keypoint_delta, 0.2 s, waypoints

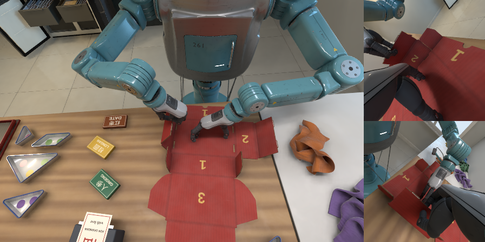R -73 523 330, -25 97 3, 96 25 -9, 0, tips 18 36 106, 19 51 109, 6 44 63. L 61 617 317, -3 98 -19, 100 3 -1, 96, tips 16 10 122, 21 -98 126, 4 -106 126. Base. Camera 633, -6 84 53, 100 7 0

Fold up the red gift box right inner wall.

R521503497488496501487498501t502511495i503489492m500500500 L500515500494497502522505501t504499501i502508502m500499500 B500500500
